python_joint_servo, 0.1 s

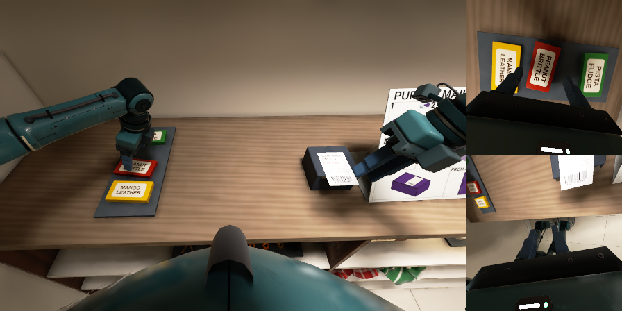R joints 25 65 -7 129 99 -97 47, 342 -253 217, 7 43 -90, 5 -90 -42, 30. L joints 73 39 -83 85 62 -98 129, 524 278 75, 4 34 -94, 99 -11 0, 81. Torso joints 458. Base. Head -1 48. Camera 108 -1 524, 67 -1 -74, -1 -100 0
right.servo_j([0.434, 1.143, -0.124, 2.244, 1.722, -1.701, 0.819])
right.gripper.move(0.030)
left.servo_j([1.273, 0.677, -1.446, 1.477, 1.079, -1.707, 2.247])
left.gripper.move(0.081)
torso.move(0.458)
base.move(0.000, 0.000, 0.000)
head.move(-0.014, 0.833)

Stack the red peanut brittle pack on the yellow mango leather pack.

right.servo_j([0.427, 1.144, -0.121, 2.245, 1.719, -1.697, 0.816])
left.servo_j([1.238, 0.674, -1.485, 1.446, 1.055, -1.634, 2.234])
left.gripper.move(0.074)
torso.move(0.459)
head.move(-0.016, 0.833)
